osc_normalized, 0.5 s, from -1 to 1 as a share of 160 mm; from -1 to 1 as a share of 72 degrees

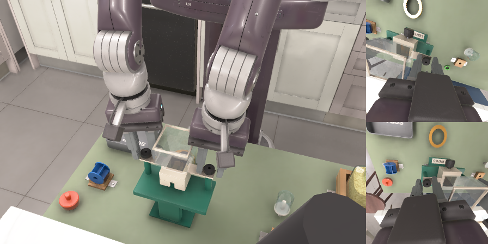R 498 -74 142, 0 10 -99, -28 96 10, 28. L 498 60 142, 0 -10 -99, -11 99 -10, 28. Base. Camera 902 146 647, -69 -24 -69, -32 95 -1

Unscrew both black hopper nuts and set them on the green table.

[0.000, 0.000, 0.000, 0.008, -0.049, 0.504, 0.73, 0.001, 0.001, -0.005, -0.001, 0.049, 0.509, 0.73, 0.000, 0.000, 0.000]
